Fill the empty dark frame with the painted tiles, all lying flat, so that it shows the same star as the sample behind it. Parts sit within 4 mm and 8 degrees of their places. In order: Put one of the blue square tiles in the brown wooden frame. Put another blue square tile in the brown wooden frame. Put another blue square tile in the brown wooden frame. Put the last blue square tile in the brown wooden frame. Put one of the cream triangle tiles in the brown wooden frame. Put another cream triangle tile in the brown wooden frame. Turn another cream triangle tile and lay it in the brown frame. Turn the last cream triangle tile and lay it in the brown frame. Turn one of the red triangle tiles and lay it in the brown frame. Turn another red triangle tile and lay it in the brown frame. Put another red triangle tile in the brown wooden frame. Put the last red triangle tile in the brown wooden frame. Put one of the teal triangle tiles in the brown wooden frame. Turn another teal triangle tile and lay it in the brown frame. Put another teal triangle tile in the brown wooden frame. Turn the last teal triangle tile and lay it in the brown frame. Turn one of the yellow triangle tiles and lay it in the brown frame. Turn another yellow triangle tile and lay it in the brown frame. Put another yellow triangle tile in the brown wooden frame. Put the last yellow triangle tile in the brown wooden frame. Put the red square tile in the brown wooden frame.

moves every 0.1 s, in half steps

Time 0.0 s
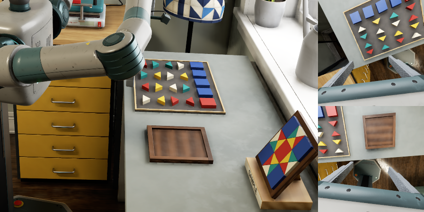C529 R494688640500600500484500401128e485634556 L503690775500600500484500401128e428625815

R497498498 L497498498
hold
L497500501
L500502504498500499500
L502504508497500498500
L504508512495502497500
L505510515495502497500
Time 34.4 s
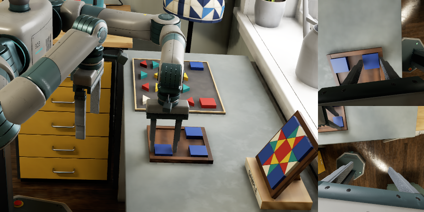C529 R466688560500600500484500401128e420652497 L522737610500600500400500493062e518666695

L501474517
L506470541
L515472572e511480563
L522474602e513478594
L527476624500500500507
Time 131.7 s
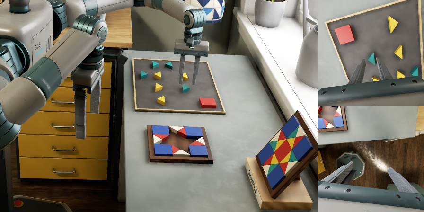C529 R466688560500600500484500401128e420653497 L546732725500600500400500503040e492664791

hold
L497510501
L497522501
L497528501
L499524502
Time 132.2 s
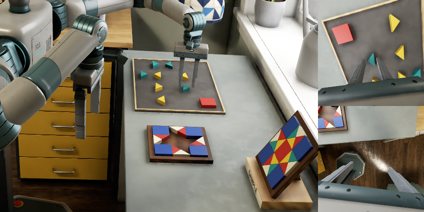C529 R466688560500600500484500401128e420653497 L546735725500600500400500504040e492665791

L498516499
hold
L498504499
hold
L499500502500502500481
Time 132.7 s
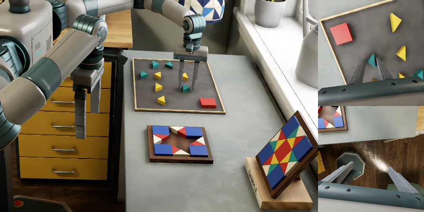C529 R466688560500600500484500401128e420653497 L546738725500600500400500503040e492666791

hold
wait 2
L497496501
L497486501
L498476496
L494462482500498500500
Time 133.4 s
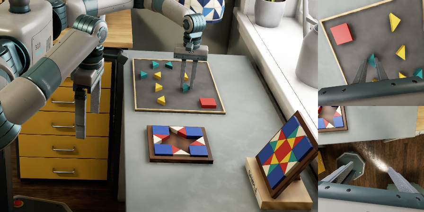C529 R466688560500600500484500401128e420653497 L546737725500600500400500504026e492666791

L492454460
L485454428500498500500
L480460399500496500500e546472439
L476468378500496500500e557476422
L474474367500496500500e560480413
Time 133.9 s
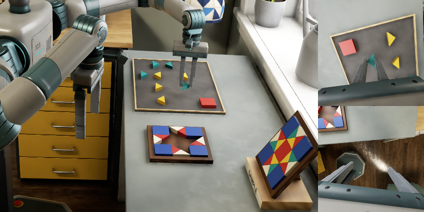C529 R466688560500600500484500401128e420653498 L543728710500600500400500502026e499661783

L474480362500496500500e560488405
L472488361500496500500e559486396
L472492361500496500500
L472492361498496499500
L472496361498496499500
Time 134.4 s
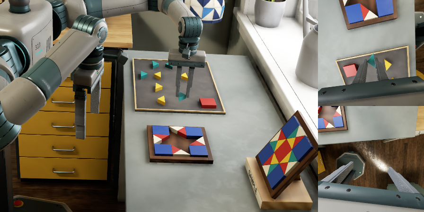C529 R466688560500600500484500401128e420653497 L539726682500600501400500499026e511658762

L472500361497496501500
L472504361497496501500e537498375
L473508364498496499500
L474512369498496499500
L476514382498496499500
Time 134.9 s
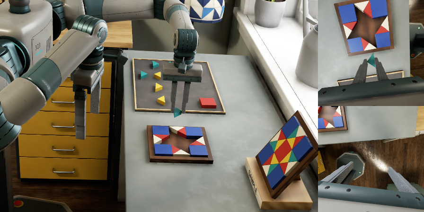C529 R466688560500600500484500401128e420653498 L534726656500600500400500497026e518658736

L480518406498496499500
L485518432
L490518459498498499500
L494516480
L496510491
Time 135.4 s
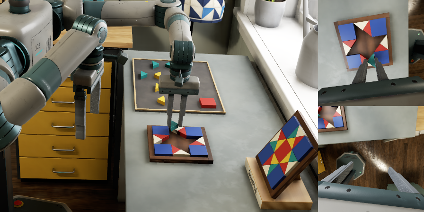C529 R466688560500600500484500401128e420653498 L531731639500600500400500494026e520661723

hold
hold
hold
hold
L500504504500498500500
L500510504
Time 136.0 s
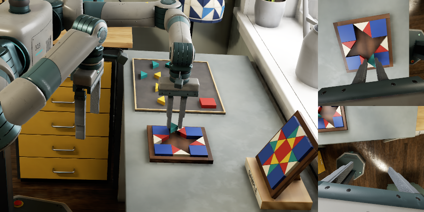C529 R466688560500600500484500401128e420653498 L531732638500600500400500494026e520661723

L500516504
L498516503
L497514505
L496512507e500500500
L495508509e500498504
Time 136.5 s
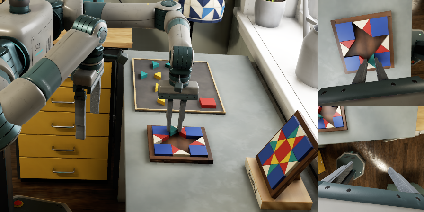C529 R466688560500600500484500401128e420653498 L531735639500600500400500493026e520663723

L495504509e500498504
Le500502500
hold
hold
hold
hold
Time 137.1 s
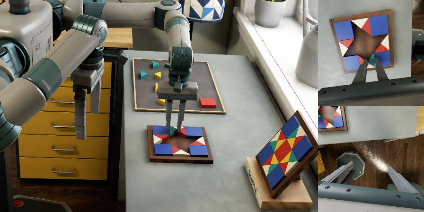C529 R466688560500600500484500401128e420654498 L530736639500600500400500493026e520662724

L498498503500500500510
L498498503500500500508
hold
hold
L499494502
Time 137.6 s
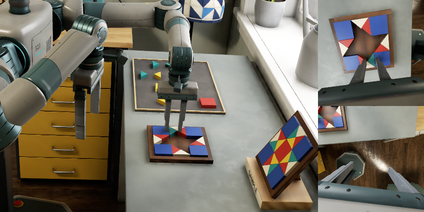C529 R466688560500600500484500401128e420654498 L530736640500600500400500493034e520662724

L499484502
L493474515
L490466536
L482466568
L476470598
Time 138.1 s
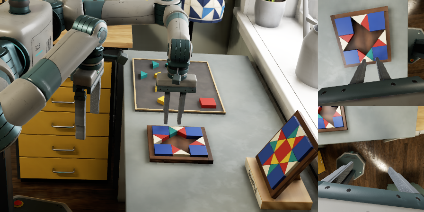C529 R466688560500600500484500401128e420654498 L529730646500600500400500493034e519660729

L469476619500502500506
L466482632
L465486638e465490631
L464488640
L464490640
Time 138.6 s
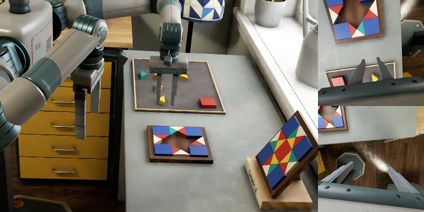C529 R466688560500600500484500401128e420653498 L523727670501600499400501494040e513658755

L462494639
L464496640
L464498640
L464500640502502501500
L465500638e410508616
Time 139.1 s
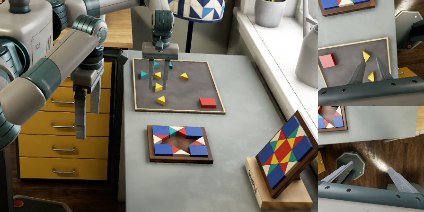C529 R466688560500600500484500401128e420654497 L516727698501600499400501494040e499660782

L463502637e401510615
L463504637e393510610
L463506637
L465508638
L465510633
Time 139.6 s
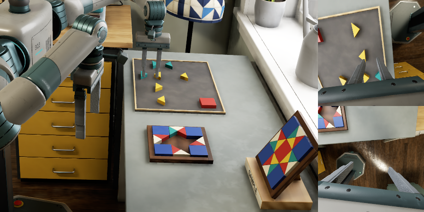C529 R466688560500600500484500401128e420653497 L508728729501600499400501495040e476663805

L468512626502502501500
L469514608
L477514584
L483514558
L491512534
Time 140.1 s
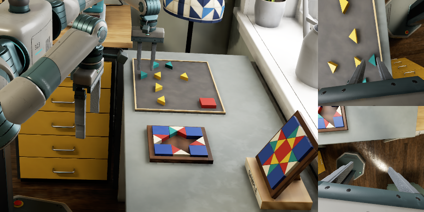C529 R466688561500600500484500401128e420653497 L504731747500600500400500496040e455667817

L494510517
hold
hold
hold
hold
L498510499
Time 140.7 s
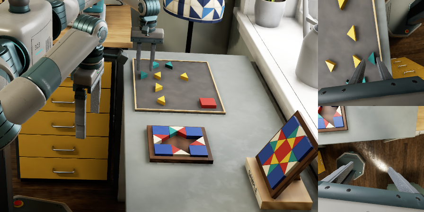C529 R466688560500600500484500401128e420653498 L503732749500600500400500496040e453668818

L498520499
L498526499
L497524501
L497518501
hold
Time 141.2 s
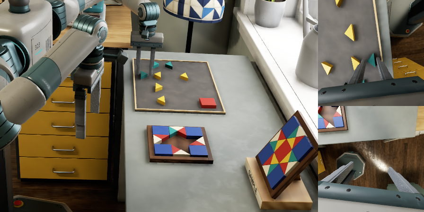C529 R466688560500600500484500401128e420653498 L503737749500600500400500496040e453669818

hold
hold
L498500499500500500481
hold
hold
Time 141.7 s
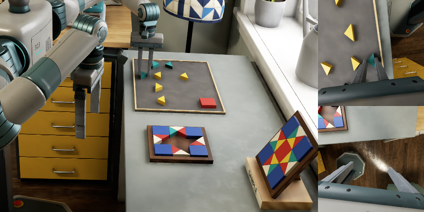C529 R466688560500600500484500401128e420653498 L503737749500600500400500496026e453669818

hold
L498496499
L497488501
L499476497
L501464479500492500500
L505458454500484500500
L510460419500474500500e581474460
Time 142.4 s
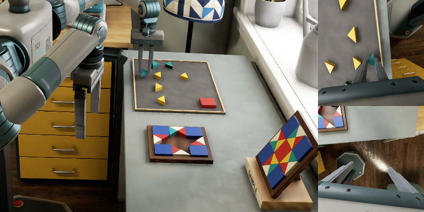C529 R466688561500600500484500401128e420653498 L503733746500600500400500493026e456668817

L516464390500466500500
L518470368500458500500
L518476359500452500500
L517482353498450499500
L517486353498450499500
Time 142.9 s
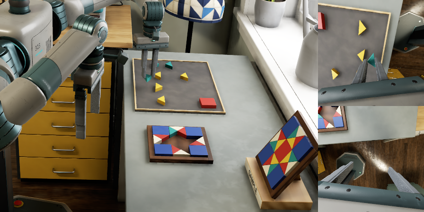C529 R466688560500600500484500401128e420654498 L507728724500600501405500468026e481661801

L517488353498450499500
L517490353497450501500e607476375
L517492353497448501500e597476367
L517494353498448499500
L519496354498448499500
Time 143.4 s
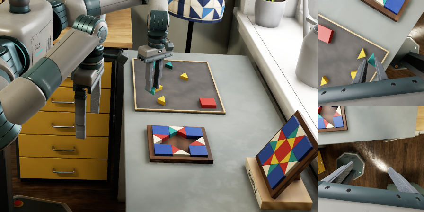C529 R466688560500600500484500401128e420653498 L511726694500600501423500436026e503656775

L519498354498450499500
L519498354498450499500
L519500354498450499500e549488354
L519502354498450499500
L519504354498450499500
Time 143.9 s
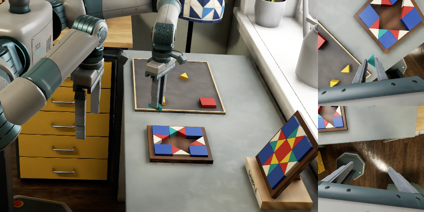C529 R466688560500600500484500401128e420653498 L516726660499600501454500411026e516654745

L519506354498450499500
L519508357498450496500
L518512363498450496500
L517514377498452496500e501504376
L514516401498458499500
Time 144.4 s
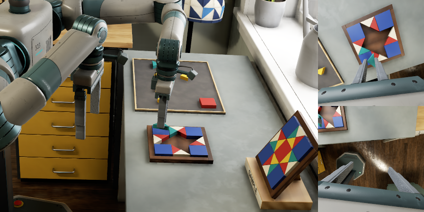C529 R466688560500600500484500401128e420653498 L520728631499600501488501401026e519655716

L512516427498466499500
L508516456498476499500
L505512477498484499500
L501508491498490499500
hold
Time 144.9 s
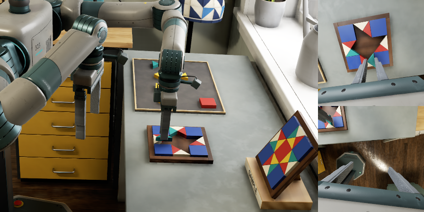C529 R466688560500600500484500401128e420653498 L522731621500600500505501400026e519656705

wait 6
L498498503
hold
hold
L498502503
L498508503
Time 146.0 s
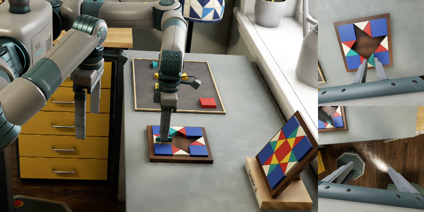C529 R466688560500600500484500401128e420653498 L522731621500600500506500400026e519656706

L498514503
L498516503
L496516502
L496512500
L494508499
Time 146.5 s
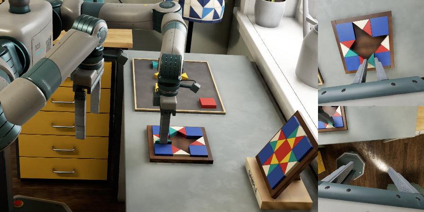C529 R466688560500600500484500401128e420653498 L521735621500600500506500400026e519658706

L492504498
hold
hold
hold
hold
L498498503498500499510
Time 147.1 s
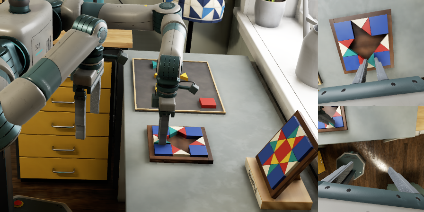C529 R466688560500600500484500401128e420653498 L520736620500600500506500400026e519659705

L498498503498500499508
hold
hold
L499492502
L499482502
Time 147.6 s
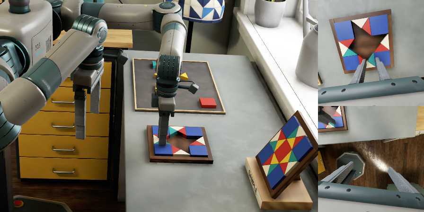C529 R466688560500600500484500401128e420653498 L520736620500600500506500400034e519659706

L500474516500502500500
L500470538500508500500
L501470571500516500500
L502474600500522500500
L505478622500528500506e499486612
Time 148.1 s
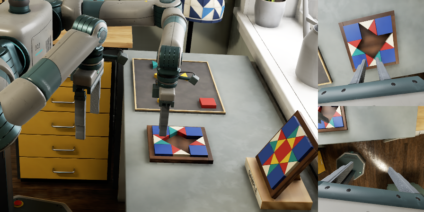C529 R466688560500600500484500401128e420653498 L521730629500600500499500400034e519656715

L505482634502532501500
L506486640502536501500
L506488640502536501500
L505490641502536501500
L505492641502536501500e468506628
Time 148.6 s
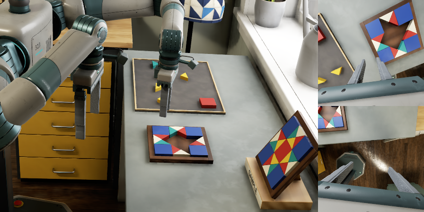C529 R466688560500600500484500401128e420653497 L522728657500600500475500403040e517655742

L505494641502536501500e460504630
L506494640500538500500e453504626
L506496640500536500500
L505496641500536500500
L505498641502536501500
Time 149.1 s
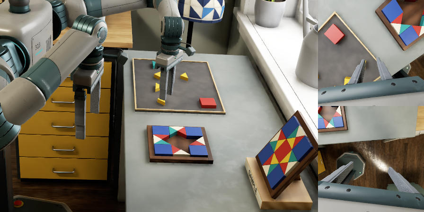C529 R466688560500600500484500401128e420653497 L524727683500600499453499412040e506656769

L505498641503536499500
L506500640503538499500e424514608
L506500640502538501500e421510599
L505500641502536501500
L505500641502536501500
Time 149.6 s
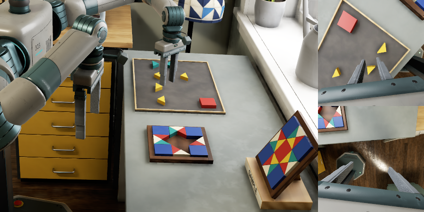C529 R466688560500600500484500401128e420654498 L525727714500600499430499429040e490659792

L506500640501536498500
L506502640501536498500
L506504640501536498500e414516567
L506504640502536501500e416510561
L506506640502538501500
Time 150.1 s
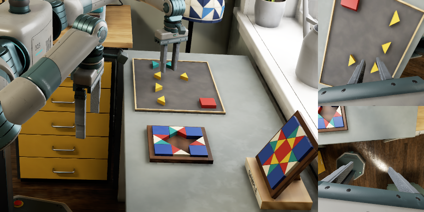C529 R466688560500600500484500401128e420653498 L527727743500600499414500449040e472663808

L506508640503538499500
L505510634501536498500
L504510627501536498500
L503512610501532498500
L502512585503528499500
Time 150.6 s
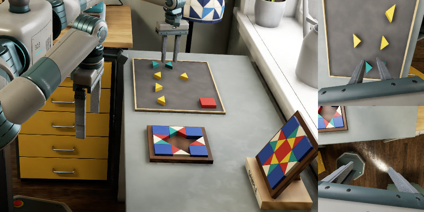C529 R466688561500600500484500401128e420653497 L528730770500600499404500473040e457666816

L501512559503520499500
L501510536503514499500
L500508519500510500500
hold
hold
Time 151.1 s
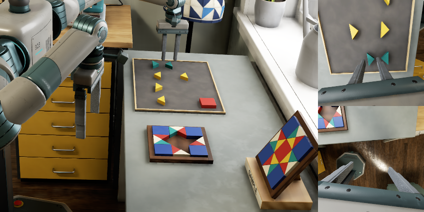C529 R466688560500600500484500401128e420653497 L529732778500600500401500484040e454667818

L497498501
hold
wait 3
L499498495
hold
hold
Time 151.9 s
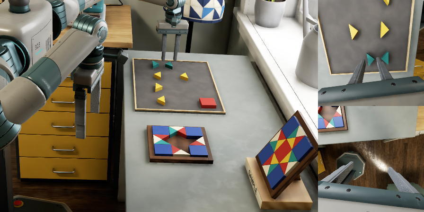C529 R466688561500600500484500401128e420653498 L529732778500600500401500484040e454668818

hold
hold
L497508498
L497520498
L496526500
L497524501
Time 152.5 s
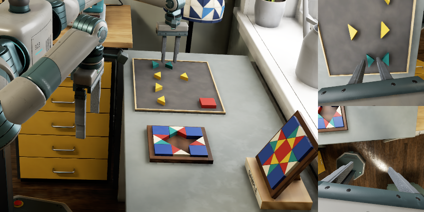C529 R466688560500600500484500401128e420653498 L529735777500600500401500484040e454668818

L497516501
hold
hold
hold
L498498499501500498481
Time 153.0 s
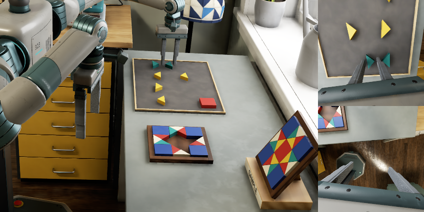C529 R466688560500600500484500401128e420653497 L529737778500600500401500484040e454669818

hold
hold
L498498499500500500500
L498492499
L498482499
L500470488
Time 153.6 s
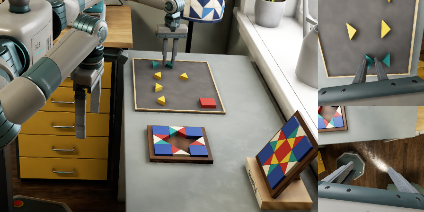C529 R466688561500600500484500401128e420653497 L529736778500600500401500484026e453668818

L501462468
L503460434
L504464402502502501500e560482471
L504470374e575474461
L506474360500504500500
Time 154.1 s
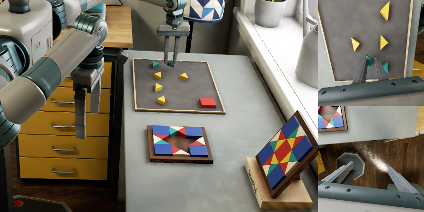C529 R466688561500600500484500401128e420653498 L530730764500600501401500485026e462666814

L504480355
L505484353
L506486352497502501500
L506488352
L506490352499504502500e596478416
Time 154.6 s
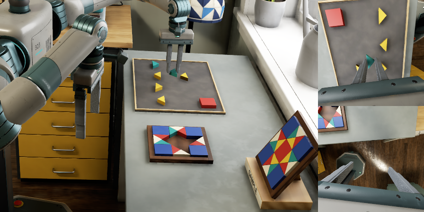C529 R466688560500600500484500401128e420653498 L532726734500600500401500486026e481662802

L506492352
L506492352
L505494353498502499500
L505496353
L505496353498502499500e577486381
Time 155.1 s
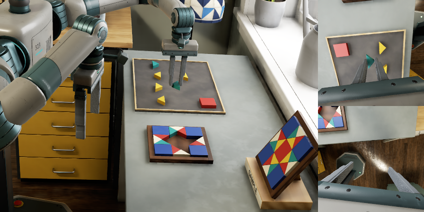C529 R466688560500600500484500401128e420653498 L533725703500600501401500488026e499658781

L505496353498502499500
L506496352498504499500
L505498353
L505500353
L505500353498502499500e545498361
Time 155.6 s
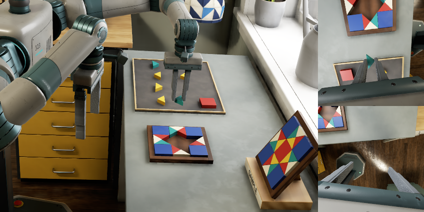C529 R466688560500600500484500401128e420654498 L535725673499600500401499490026e513657755

L505502353e537496359
L507502354498504499500
L507504354
L507506354
L507508354499502497500
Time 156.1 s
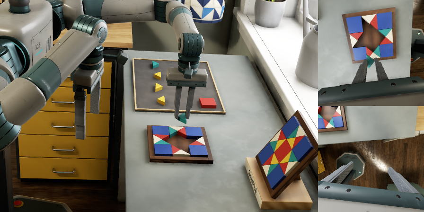C529 R466688560500600500484500401128e420653498 L537726642499600500400499492026e519657725

L507510359499502497500e497510355
L506512368e490510363
L505512388498502499500e487514380
L504514413e485512409
L503514441e489516434
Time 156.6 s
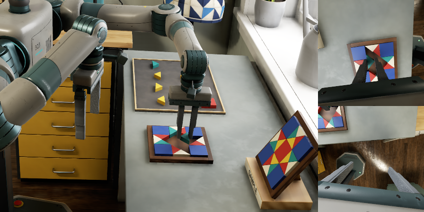C529 R466688560500600500484500401128e420653498 L538729616499600501400499493026e518659698

L502514466e492510460
L499510483498502499500e496512476
hold
L498500499
hold
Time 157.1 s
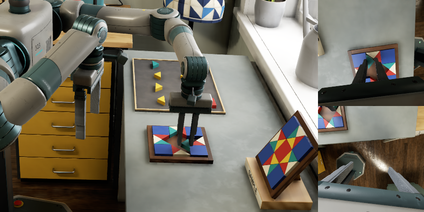C529 R466688560500600500484500401128e420653498 L539731611499600500400499494026e517660694

hold
hold
hold
L498498503
L499498506
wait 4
L498504503
